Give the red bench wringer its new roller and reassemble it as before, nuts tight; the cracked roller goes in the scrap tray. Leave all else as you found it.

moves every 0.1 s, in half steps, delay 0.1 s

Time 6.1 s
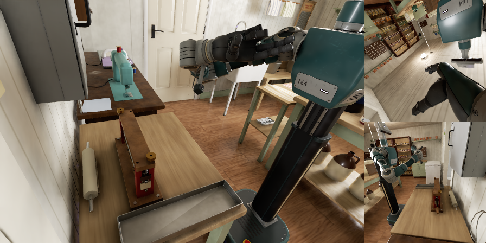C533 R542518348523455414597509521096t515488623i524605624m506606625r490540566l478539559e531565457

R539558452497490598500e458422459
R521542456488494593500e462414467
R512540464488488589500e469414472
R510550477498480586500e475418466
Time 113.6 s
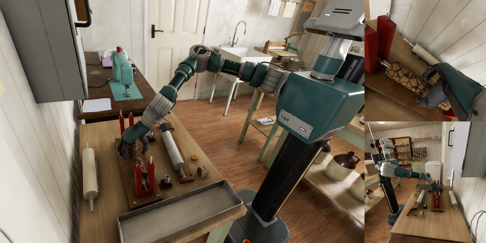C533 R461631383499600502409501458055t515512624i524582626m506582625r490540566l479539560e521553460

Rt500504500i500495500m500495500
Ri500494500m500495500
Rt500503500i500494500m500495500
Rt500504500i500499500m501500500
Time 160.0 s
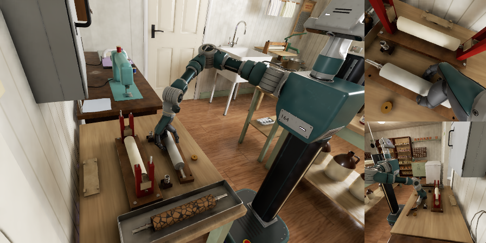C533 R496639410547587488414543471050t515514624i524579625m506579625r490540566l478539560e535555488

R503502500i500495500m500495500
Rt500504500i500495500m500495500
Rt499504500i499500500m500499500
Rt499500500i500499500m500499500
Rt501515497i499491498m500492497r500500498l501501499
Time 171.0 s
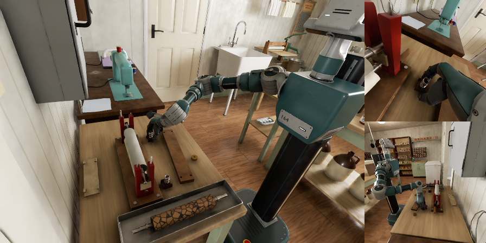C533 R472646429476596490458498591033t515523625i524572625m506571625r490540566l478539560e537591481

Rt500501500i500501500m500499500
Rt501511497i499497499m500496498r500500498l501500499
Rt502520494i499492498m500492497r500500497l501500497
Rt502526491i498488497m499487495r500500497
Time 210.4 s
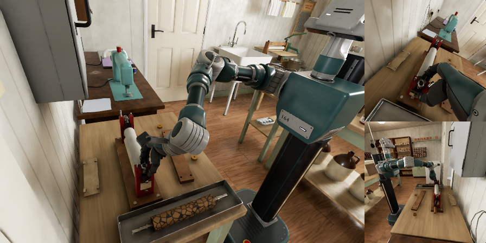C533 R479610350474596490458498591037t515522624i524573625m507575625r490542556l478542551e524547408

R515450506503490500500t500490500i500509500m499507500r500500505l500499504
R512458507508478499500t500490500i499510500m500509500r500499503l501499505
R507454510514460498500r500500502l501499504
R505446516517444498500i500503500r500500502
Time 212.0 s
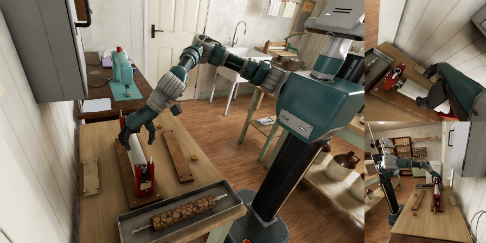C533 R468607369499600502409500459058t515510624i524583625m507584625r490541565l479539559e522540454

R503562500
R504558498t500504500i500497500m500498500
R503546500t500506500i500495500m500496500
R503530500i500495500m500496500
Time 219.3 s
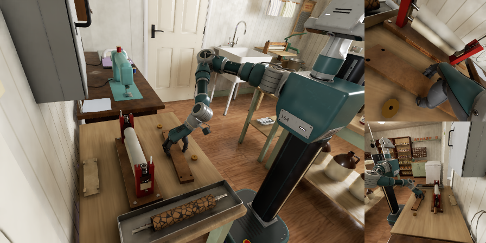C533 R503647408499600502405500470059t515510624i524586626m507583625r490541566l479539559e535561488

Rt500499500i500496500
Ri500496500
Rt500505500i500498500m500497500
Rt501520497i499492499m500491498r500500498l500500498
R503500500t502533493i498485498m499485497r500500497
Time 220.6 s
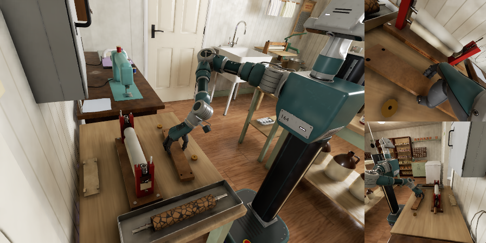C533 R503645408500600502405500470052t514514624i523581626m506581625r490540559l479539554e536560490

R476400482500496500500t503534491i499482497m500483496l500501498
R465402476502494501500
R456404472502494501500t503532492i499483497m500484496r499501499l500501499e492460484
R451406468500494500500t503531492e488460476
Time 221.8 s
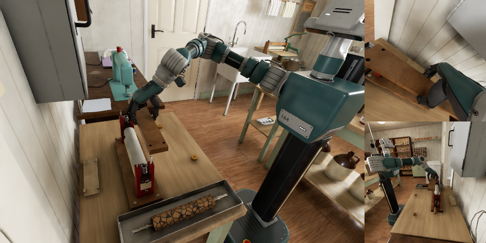C533 R468592387500600502409501460052t515514624i524581626m506581625r490543556l478542551e527540471

R476520485499500502500
R494526495
R500518500
hold
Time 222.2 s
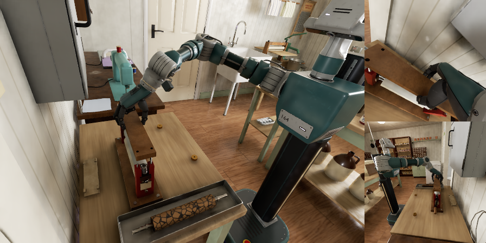C533 R461596383499600502409500459052t515514624i524581625m507581625r490543556l478542551e525541465

hold
hold
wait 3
R504498498
R504502498503500500500
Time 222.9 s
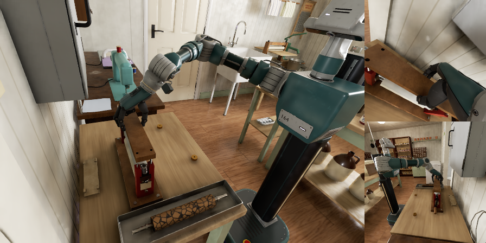C533 R461597383499600501409500459052t515514624i524581625m507581625r490543556l478542551e525541465

R503506500
R503508500
R503508500
R504508498
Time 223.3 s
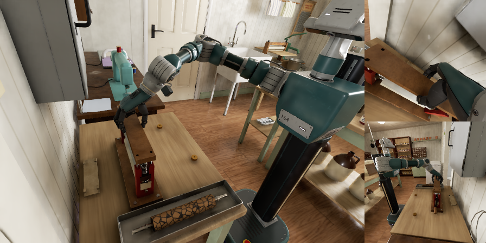C533 R461599383499600503409500459052t515514624i524581625m507581625r490543556l478542551e524541464

R504508498
R503508500
R503508500
R503508500
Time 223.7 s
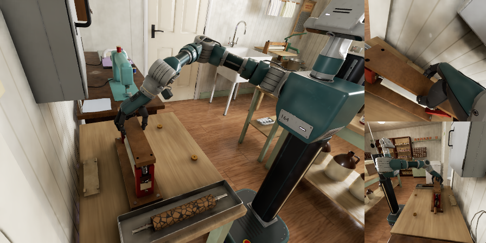C533 R461601383499600503409501459052t515514624i524581625m507581625r490543556l478542551e524542464

R503508500
R503508500
R504506498
hold
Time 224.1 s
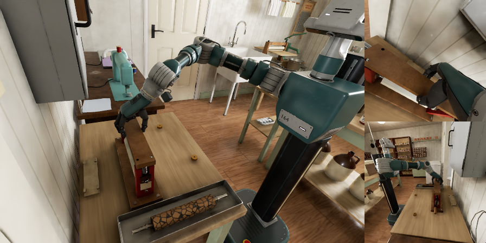C533 R461603383499600503409500459052t515514624i524581625m507581625r490543556l478542551e524543464

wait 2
R503496500
hold
R503502500
R503508500
R503510500
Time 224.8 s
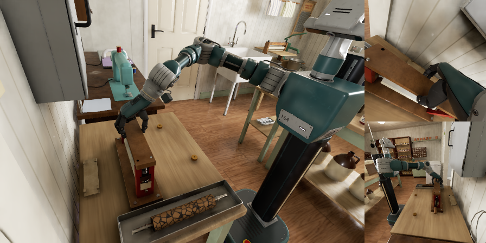C533 R461605383499600503409500459052t515514624i524581625m507581625r490543556l478542551e524544464

R503508500
hold
hold
R504504498501500498500t501516498i499492500m500492499
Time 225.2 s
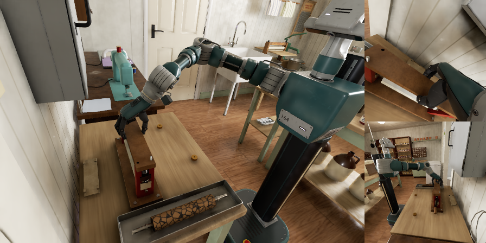C533 R461606383499600503409500459052t515514624i524581625m507581625r490543556l478542551e524544464

Rt500499500i500499500m500499500
Ri500501500m500501500
Rt500499500i500501500m500501500
Rt500499500i500502500m500502500
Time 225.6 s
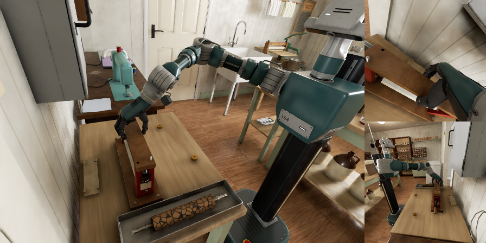C533 R461606383500600503409501459056t514512624i524582626m507583625r490543556l478542551e524545464

Rt500498500i500502500m500502500
R503498500t501491500i500508500m500509500r500498504l500499503
R503496500t501492500m500508500
Rt500496500i500504500m500504500r500498507l501498506
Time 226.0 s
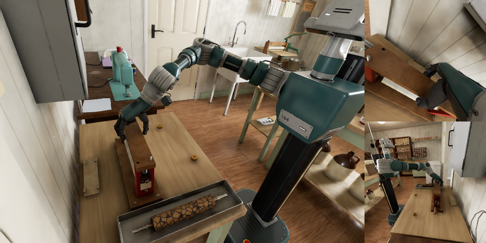C533 R461606383500600503409501459068t515506625i524588626m507589626r490542558l478541553e524545464

R503496500i500499500m500499500r500500504
Rr500500504l500500503
Rl500500502
R503494500r500500502l500500502
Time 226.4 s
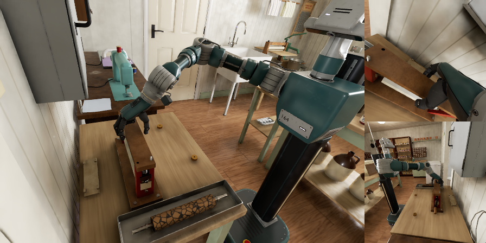C533 R461606383500600503409501459070t515504624i524589626m507590626r490541563l479539557e524545464

R503480500
R504464498t500502500i500498500m500497500r500499502
R512458501t500508500i500493500m500492500
R524462505t500511500i500489500m500488500
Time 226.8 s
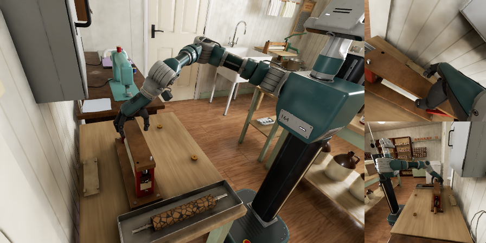C533 R461602383500600503409501459069t515504624i524589626m507589626r490541565l478539559e524543464

R548474516t500511500i500489500m500488500
R573486522t500508500i500495500m500494500e520488543
R590502527t500503500i500496500m500496500e524494551
R597516528t500503500e525506554
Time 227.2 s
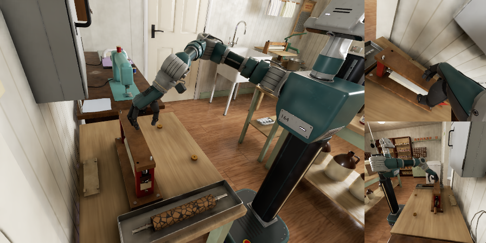C533 R471597386500600503409501459044t515517625i524577626m507576626r490540566l478539559e527540471

R596528529t501506499i499495499m500495499r500500499e524514551
R594536528t500501500i500499500m499500500
R591544526500498500500m500501500
R588552526m500502500
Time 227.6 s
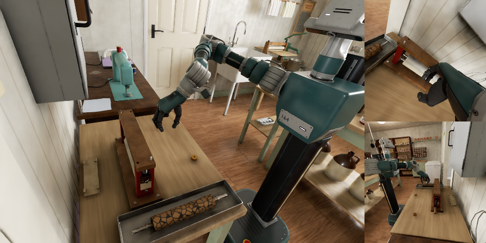C533 R494603393499600502409500459037t515521624i524573625m506573625r490540566l478539559e533542482

R584558525r500500501
R579562524500500497500
R576566522e511528518
R570572520e506530512
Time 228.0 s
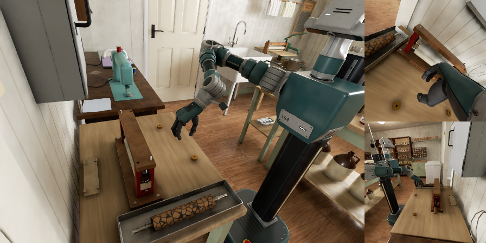C533 R509614398499600502409500458039t515519625i524574626m506574625r490540566l478539559e536549489

R560576517e501532506
R549576514
R532560507
R518540503
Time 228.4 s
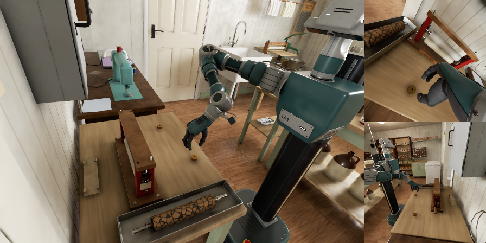C533 R523633402500600502409501458040t515519625i524574626m506574625r490540566l478539559e536556490

R507520500
hold
hold
hold
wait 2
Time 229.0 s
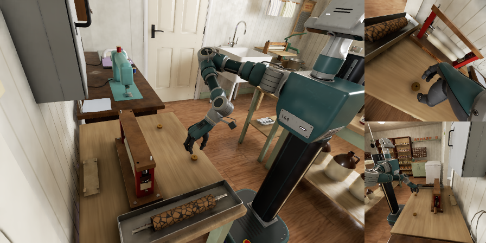C533 R524637402500600502409501458040t515519625i524574626m506574625r490540566l478539559e535559489

hold
R502514494
R502530487499500502500
R502540487
R502540494t500504500i500496500m500497500e496530495
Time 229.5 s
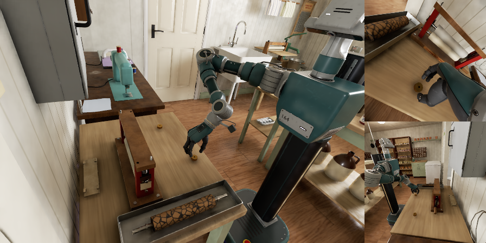C533 R524641401499600502409500458040t515519625i524574626m506574625r490540566l478539559e533560486

R503532500t500506500i500494500m500495500e503530502
R503522502i500494500m500495500
R503512500500500500500t500505500i500494500m500495500
Rt500505500i500494500m500495500
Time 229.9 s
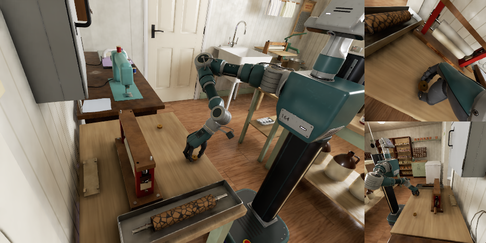C533 R524648401499600502409500458028t515525625i524568626m506569625r490540566l478539559e533566485

Rt500505500i500493500m500495500
Rt500503499i499497499m500499499
Rt501510497i499495498m500497498r500500498l501500499
Rt502517495i499493497m500494497r500500497l501500497
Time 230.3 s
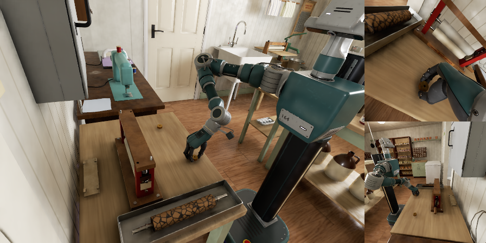C533 R524648401499600502409500458024t515526625i524564626m506566625r490540566l478539559e533566485

Rt502518495i499492498m500493498
Ri498491497m499492497r500500497l500500497
R501496498i498490497r500500497
R503484500r500500497l500500498
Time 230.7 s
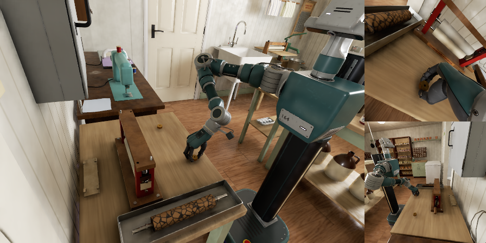C533 R524648401499600502409500458021t515529624i524564625m506566625r491540562l479539556e533566485

R502472497m500493498r500500497l501501498
R496462492
R485454484r500501497l500501498
R473440472
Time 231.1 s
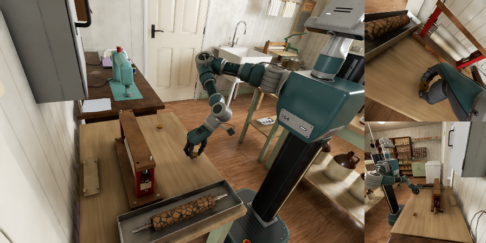C533 R523641400500600502409500458021t515528624i524564625m506566625r491540559l479540553e533564486

R463428460500498500500
R459422452r499501499l500501499e484456471
R457424448500498500500e482454464
R455426446e483458460
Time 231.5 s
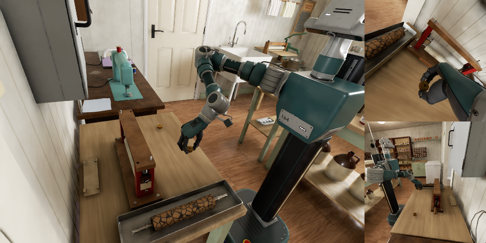C533 R514626390500600502410500457021t515528624i524564625m506566625r490541557l479541552e530556481

R454428445500498500500r500501499l500500499
R452430444
R452432441499498502500
R450436437500496503500
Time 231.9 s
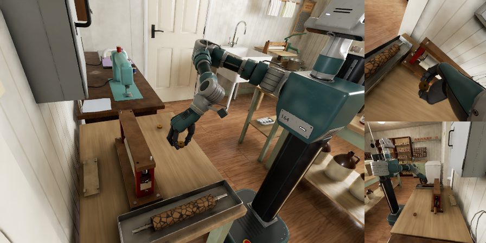C533 R503610378500600502410501456021t515528624i524564625m506566625r490542556l478542551e526547472

R450440437
R448444436
R448450433500498500500
R449458432e490478433
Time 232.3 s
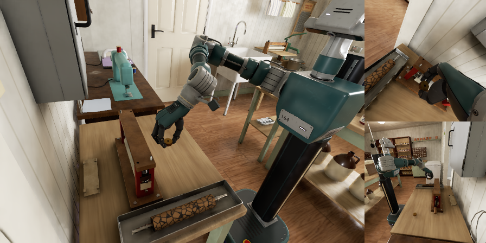C533 R491598364500600502411501455021t515528624i524564625m506566625r490542556l478542551e523541459

R454470435e492486434
R466486449
R480506467499500502500
R492518484
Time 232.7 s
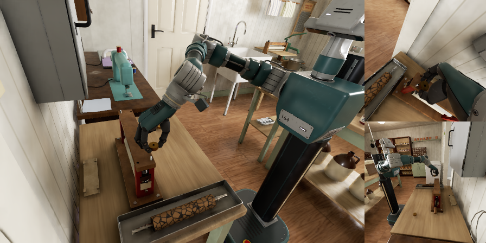C533 R482593352500600502411501454021t515528624i524564625m506566625r490542556l478542551e521538445

R502522494
R504514498499500502500
hold
hold
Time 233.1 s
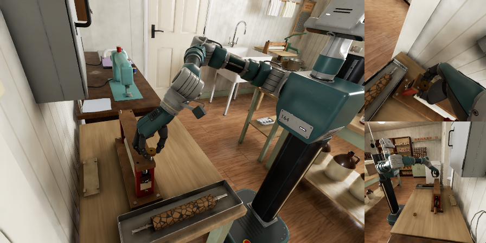C533 R481597351499600502411500454021t515528624i524564625m506566625r490542556l478542551e520540443

hold
hold
Rt500516495r500501500
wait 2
R503500500
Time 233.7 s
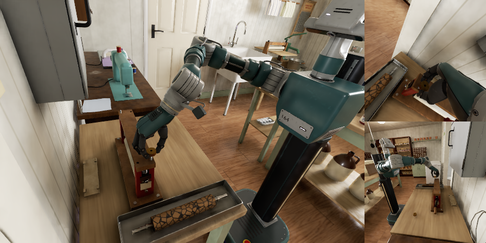C533 R481597351499600502411500454021t514529624i524564625m506566625r490543556l478542551e520540443

R503504500
R504508498
R504510498t503516495m500492497
R503510500
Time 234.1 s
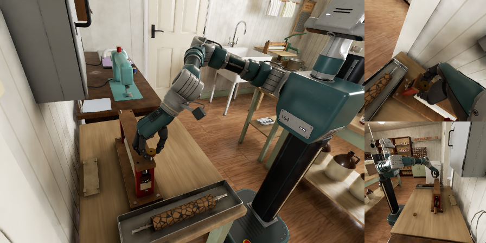C533 R481598351499600502411500454021t514529624i524564625m506566625r490543556l478542551e520541443

R503508500
R503506500
hold
hold
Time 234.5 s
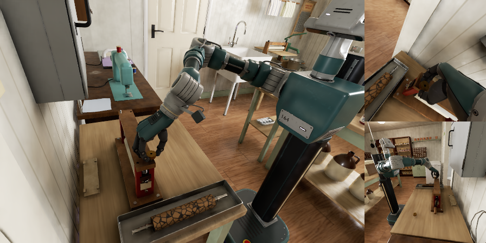C533 R481600351499600502411500454021t514529624i524564625m506566625r490543556l478542551e520542443

hold
R503500500
R503504500500504500500
R504504498500522500500
R504500498500546500500
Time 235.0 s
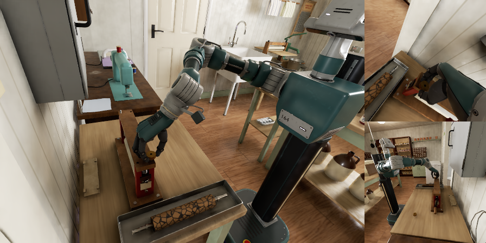C533 R481601351499600502411500455021t515529624i524564625m506566625r490543556l478542551e520542443

R504500498500566500500
R504500498500572500500t502512497i498492498m500494498
R504500498501548498500t501504499i499498499m500498499
Rt500499500i500501500m500501500
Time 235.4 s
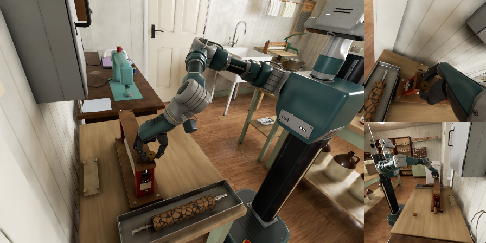C533 R481600351499600501400499497021t514529624i524564626m506566625r490543556l478542551e520540433

Rt501499500i500501500m500501500
R503500500502500501500t501498500i500501500m500501500
Rt500498500i500502500m500502500
R503498500500496500500t500494500i500507500m500505500r500499501l500499501
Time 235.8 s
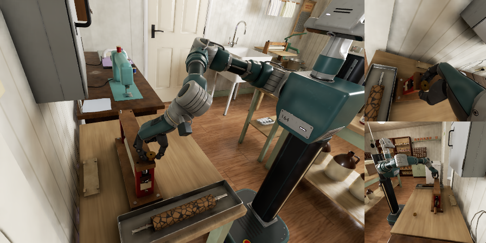C533 R481601351500600502400500504025t514527624i524566626m506568625r490543556l478542551e520540431

R502496501500472500500t500491500i500512499m500510500r500498504
R500494503499446502500t501492500i500508499m500507500r500499503l501498505
R500496503499432502500i500503500m500503500r500499507l501499504
R504498505500436500500
